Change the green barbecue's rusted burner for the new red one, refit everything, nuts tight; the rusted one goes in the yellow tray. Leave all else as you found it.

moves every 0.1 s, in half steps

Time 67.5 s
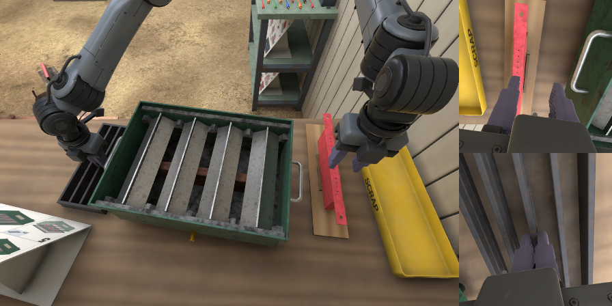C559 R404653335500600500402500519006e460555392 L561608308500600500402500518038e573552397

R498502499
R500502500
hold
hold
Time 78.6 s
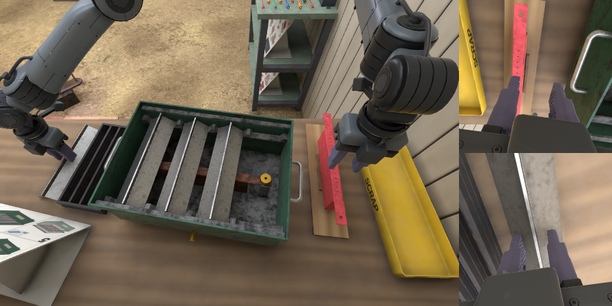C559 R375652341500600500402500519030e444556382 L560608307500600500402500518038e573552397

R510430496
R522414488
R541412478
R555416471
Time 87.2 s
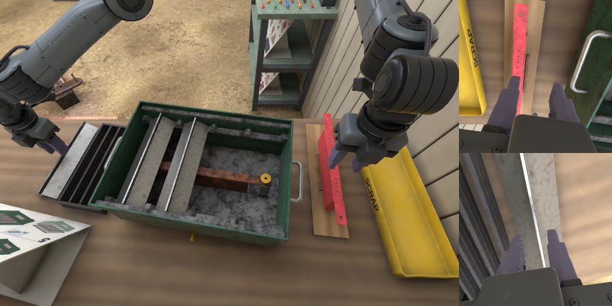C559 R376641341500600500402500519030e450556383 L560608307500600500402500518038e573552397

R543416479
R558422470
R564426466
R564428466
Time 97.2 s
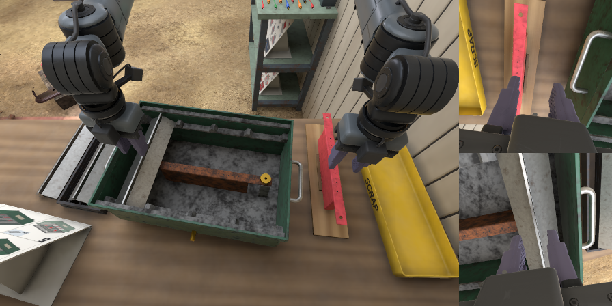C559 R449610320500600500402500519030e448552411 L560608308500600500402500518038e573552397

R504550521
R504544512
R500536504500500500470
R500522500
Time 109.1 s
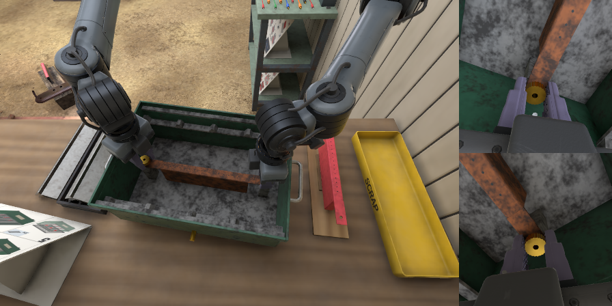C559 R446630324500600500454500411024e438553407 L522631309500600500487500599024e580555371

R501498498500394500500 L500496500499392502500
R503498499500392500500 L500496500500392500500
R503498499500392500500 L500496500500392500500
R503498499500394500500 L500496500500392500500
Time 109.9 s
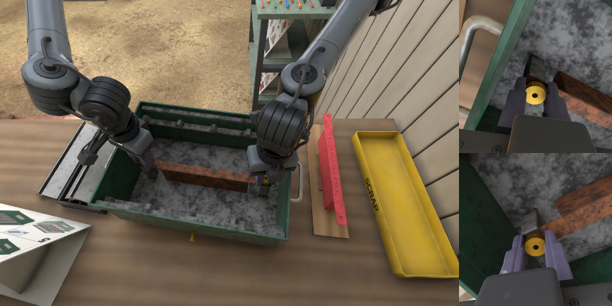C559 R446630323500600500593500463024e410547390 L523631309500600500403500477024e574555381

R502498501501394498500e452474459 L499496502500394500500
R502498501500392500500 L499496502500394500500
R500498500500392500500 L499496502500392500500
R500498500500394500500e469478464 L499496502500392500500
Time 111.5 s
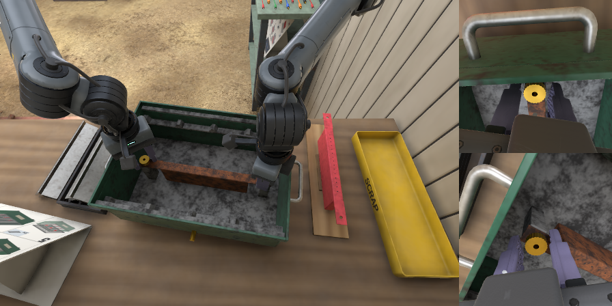C559 R446630323500600500586500550034e398540379 L522630309501600500458500409034e566555382

R500500500500608500500 L500498500501606503500
R498500499500608500500e541526538 L500500500501608503500
R500500500500606500500 L500500500500608500500
R501502503500606500500e554526542 L502500501500606500500
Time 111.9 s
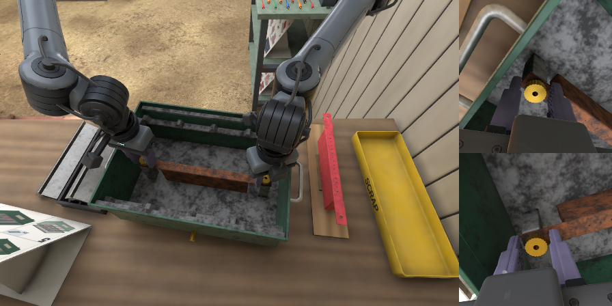C559 R446630324500600500592500460034e407545388 L522630310501600500402501481034e573555382

R501500498500608500500 L500498500500606500500
R500500500500608500500 L500500500500606500500
R500500500500608500500e569520543 L498500499502606501500
R500500500501606503500 L498500499502606501500
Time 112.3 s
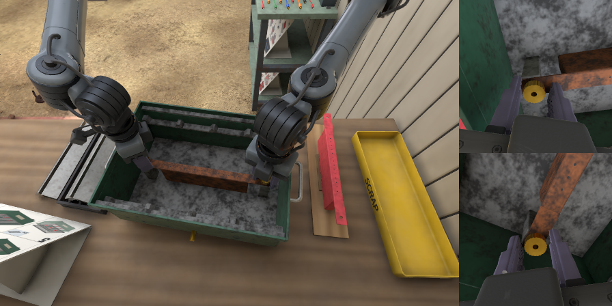C559 R446630324501600500532500405034e421551398 L522630309500600500419500559034e576555379

R502500501501606503500 L502500501500606500500
R501498498500608500500 L502500501500608500500
R500500500500606500500 L498500499502608501500
R500500500499606502500 L498500499502606501500
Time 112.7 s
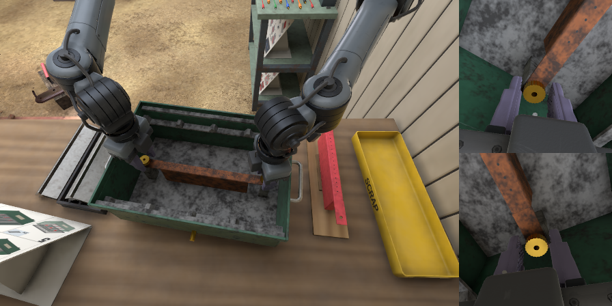C559 R446630324501600501451501413034e435553405 L522630309500600500490500599034e579555374

R499498497499606502500 L500500500500606500500
R501498498499606502500 L500500500500606500500
R501500498499606502500 L501500498502608501500
R500500500499606502500 L498500499502608501500
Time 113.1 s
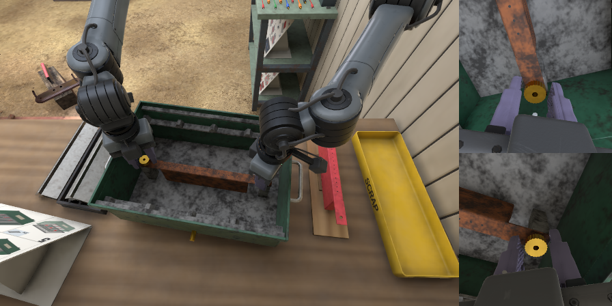C559 R446630324500600500403500477034e442552410 L522630309500600500567500574034e582554365

R500500500500606500500 L500500500500606500500
R500500500500606500500 L502500501500606500500
R500500500499606502500 L500500500502606501500
R498500499499606502500 L498500499502606501500
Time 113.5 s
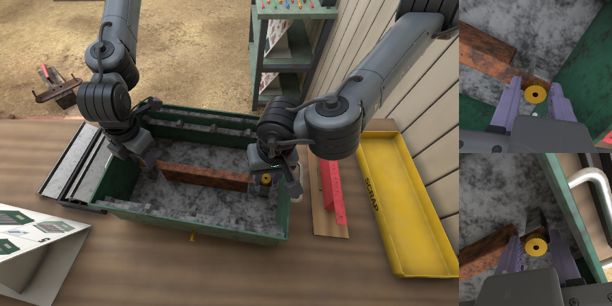C559 R446630324500600500418500557034e448552411 L522630310500600500600500500034e587551351

R500500500500608500500 L500500500500606500500
R500500500500608500500 L502500501500606500500
R500500500499606502500 L500500500500606500500e510474450
R500500500499606502500 L498500499502606501500
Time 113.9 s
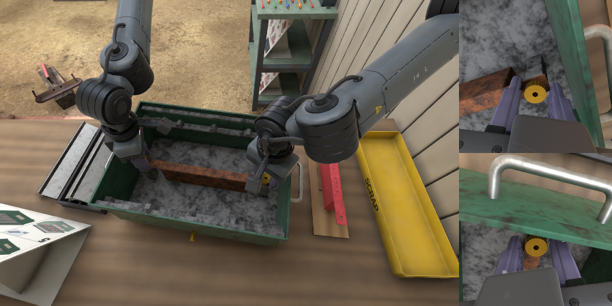C559 R446630324500600500487500599034e454552410 L522630310500600500568500427034e591545338

R500500500500606500500 L500500500502606501500
R501500498500606500500 L501498498500608500500
R501500498500600500466 L500498500500602500466e502478464
R499500502502566501500 L500500500500566500500
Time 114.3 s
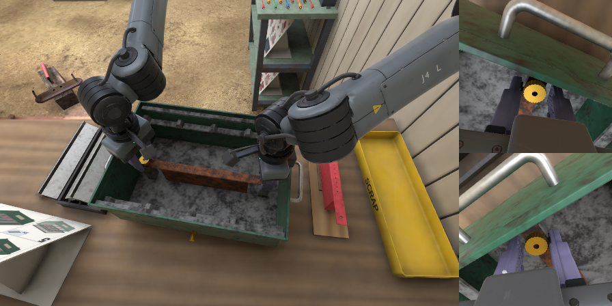C559 R447630323501600500560500580034e463552405 L523630309500600500498500400034e592539328

R499500502502530501500 L499500502500530500500
L497500501
L498500499500502500500
hold
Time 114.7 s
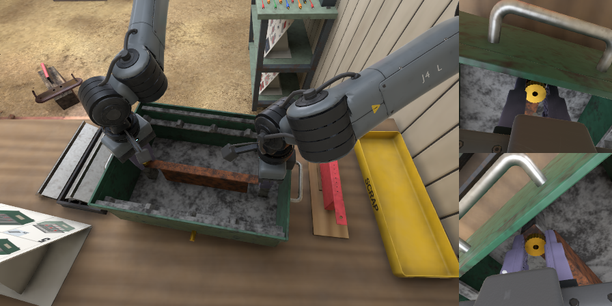C559 R446630324500600500565500576024e463552404 L522630309500600500490500401024e592538327

L500500500
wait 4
L500502500
hold
hold
R500500500500454500500 L500502500500454500500
R500500500500408500500 L500502500500406500500
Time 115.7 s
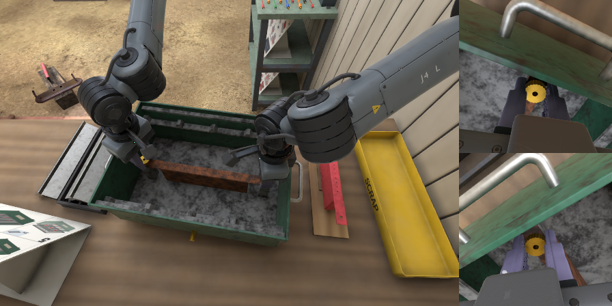C559 R446630324500600500545500589024e462553405 L522630309500600500514500401024e592539328

R500500500500394500500 L500502500500392500500
R498500499499392502500 L500502500500392500500e495530550
R498500499499390502500 L500502500500392500500
R498500499500390500500 L500502500500390500500
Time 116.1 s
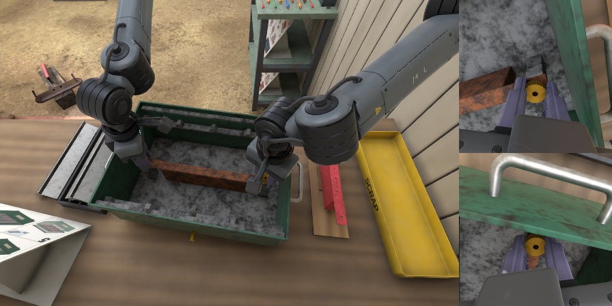C559 R446630324500600500464500593024e454552409 L522630309500600500583500444024e591545338

R498500499500392500500 L499502502499390502500
R498500499500392500500 L499502502499392502500e486526561
R499500497500390500500 L499502502500392500500
R499500497498390499500 L499502502500390500500
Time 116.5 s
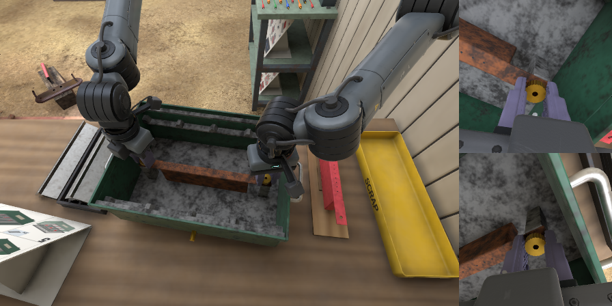C559 R446630324500600501407500536024e448552411 L523630309500600500597500523024e587551351

R501500498498392499500 L499502502500390500500
R501500498497392501500 L499502502499390502500
R501500498499390502500 L499502502499390502500
R501500498500392500500 L497502501502392501500
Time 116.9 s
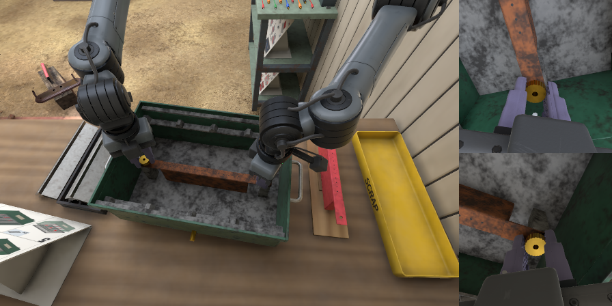C559 R446630324500600500411500455024e443552410 L523630309501600499548500588024e583554364

R501500498500394500500 L497502501501392503500
R501500498500392500500 L497502501501390503500
R501500498500392500500 L499502502499390502500
R501500498500392500500e446498469 L498502499500390500500
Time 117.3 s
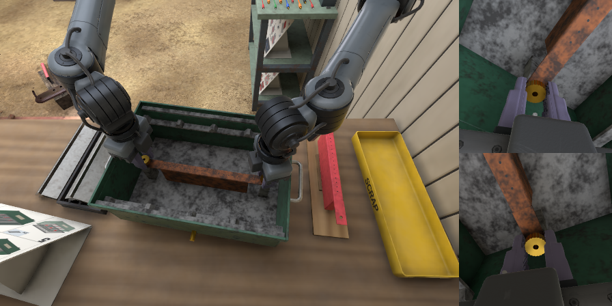C559 R446630324500600500473500404024e435553406 L523630309501600500467501595024e579555374

R501500498500394500500 L498500499502390501500
R503500499500392500500 L498500499499392502500
R503498499500392500500 L498500499499392502500
R503498499500392500500 L498500499499390502500
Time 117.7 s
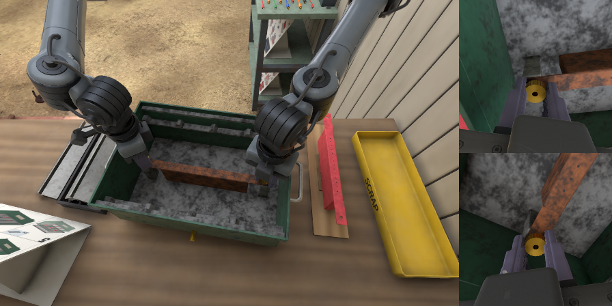C559 R446630324500600500554500416024e421551397 L523630310501600500408500540024e576555379

R501498498500394500500e433478457 L498500499499390502500
R500498500500394500500 L500500500499390502500
R500498500500394500500e446476458 L500500500499392502500
R500498500500392500500 L500500500500392500500
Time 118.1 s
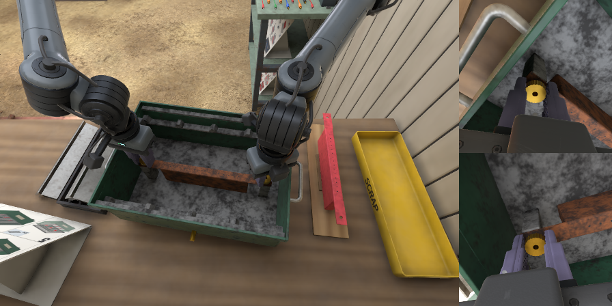C559 R446630324500600500598500483024e406545388 L522630310500600500409500458024e573555382

R500498500500394500500 L500500500500392500500
R500498500500394500500e465476464 L500500500500392500500
R500498500500392500500 L500500500500392500500
R500498500500392500500 L500500500500394500500
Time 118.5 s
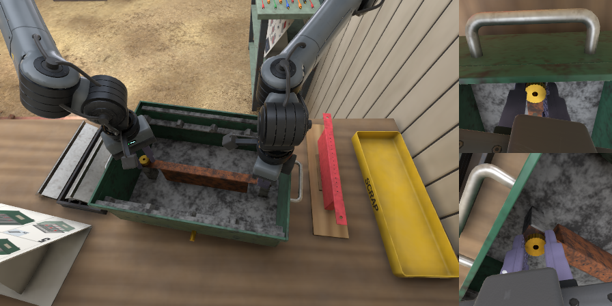C559 R446630324500600500585500553024e398540379 L522630309500600500461500408024e567555382

R500498500500392500500e478476465 L500500500500394500500
R500498500502400501510 L500500500500400500510
R500498500502434501500 L500500500500432500500
R500498500500470500500 L500500500500470500500
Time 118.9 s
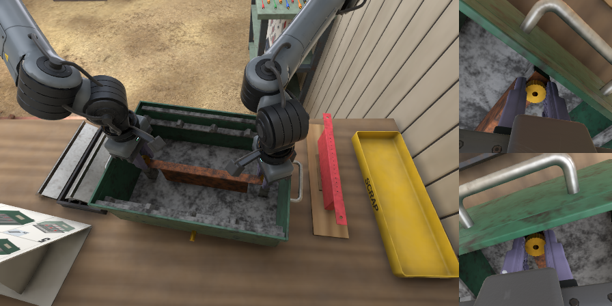C559 R446630324500600500529500596024e394535372 L522630309500600500531500405024e558555382

R500498500500490500500 L500500500500490500500
R500498500500506500500 L500500500500506500500
R501500498500546500500 L500500500500548500500
R501502498500588500500e518520529 L500500500500588500500
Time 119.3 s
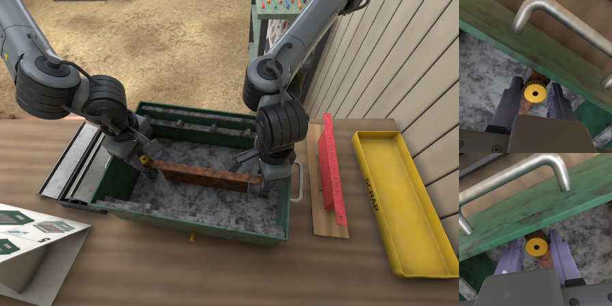C559 R446630324500600500549500587034e394536373 L522630310500600500509500400034e560555382

R502502501500606500500 L502500501499604502500
R502500501500608500500 L500500500499608502500
R500500500500608500500e530526538 L497500501500608500500
R498500499500608500500 L500500500500608500500
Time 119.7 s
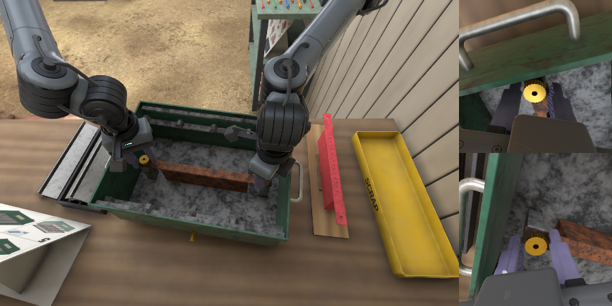C559 R446630324501600500598499522034e400541381 L522630309501600500432500427034e569555382

R500500500500608500500e540526540 L502500501502608501500
R500500500499608502500 L500500500502606501500
R500500500499608502500 L500500500499606502500
R501500498500608500500e558528543 L500500500499606502500
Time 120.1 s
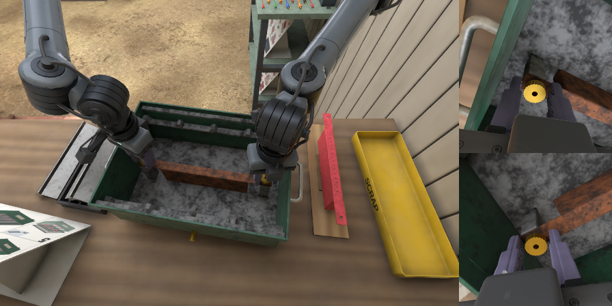C559 R446629323500600500581500442034e409546390 L522630310500600500400500501034e574555381

R500500500500606500500 L500500500500606500500
R502500501500606500500 L501500498500606500500
R500500500499606502500e571516542 L501500498502606501500
R500500500499608502500 L500500500502606501500
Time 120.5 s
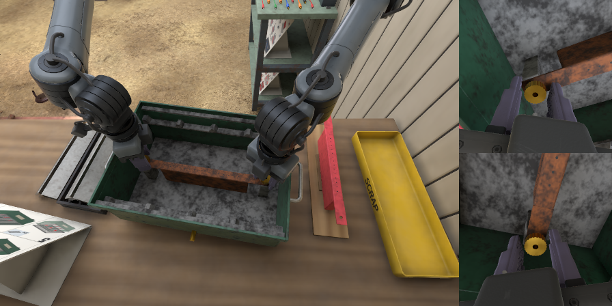C559 R446630324500600500512500401034e424552400 L523630309500600500433500575034e577555378

R502500501500608500500 L499500502500608500500
R498500499500606500500 L498500499500608500500
R501500498500606500500 L500500500500606500500
R501498498499606502500 L500500500500606500500
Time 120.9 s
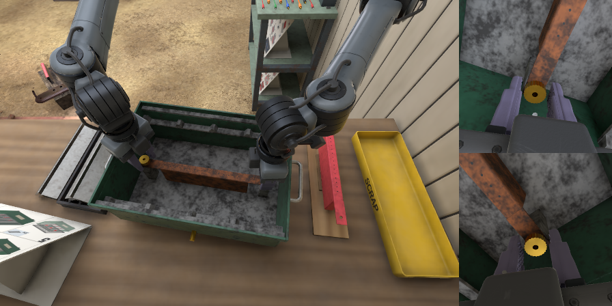C559 R446630324501600500434501425034e437553407 L522630310500600499510501599034e580555372

R500500500499606502500 L500500500502606501500
R500500500500606500500 L499500497502606501500
R501500498500606500500 L498500499500606500500
R501500498499606502500 L500500500500606500500
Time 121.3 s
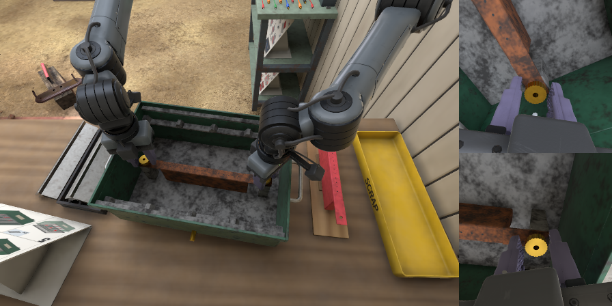C559 R446630323500600500400500498034e444552410 L522630309500600499581500559034e583554362

R500500500499606502500 L500500500500606500500
R500500500500608500500 L500500500502608501500
R500500500500606500500 L502500501503606499500
R500498500500606500500 L500500500500606500500
